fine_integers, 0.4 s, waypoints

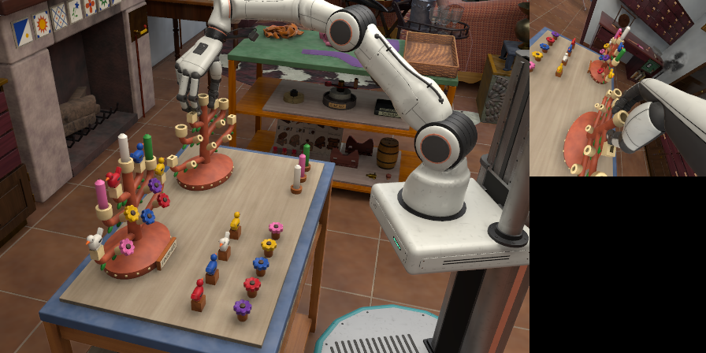R 619 -412 248, 1 -1 -100, 73 68 0, 42, tips 22 37 176, 33 98 177, 9 103 178, -14 57 94, -30 56 85. Base. Camera 669 1028 879, -14 -84 -52, -99 15 3
61863,-41169,24850,12495,28738,-81,4205,2199,3697,17569,3252,9751,17742,865,10311,17766,-1387,5676,9387,-3039,5561,8475,0,0,0

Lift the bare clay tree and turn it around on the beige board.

61776,-41219,24706,12616,28699,-127,8870,2057,273,17599,3652,12372,17843,859,10251,17830,-1392,5678,9404,-2979,5556,8448,-10,22,-1
